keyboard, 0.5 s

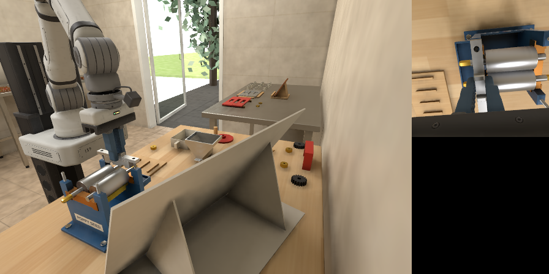R -221 241 468, 0 100 -1, -44 -1 -90, 13. Base. Camera 1245, -1 39 92, 100 2 0

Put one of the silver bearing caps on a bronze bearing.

> f18 x13
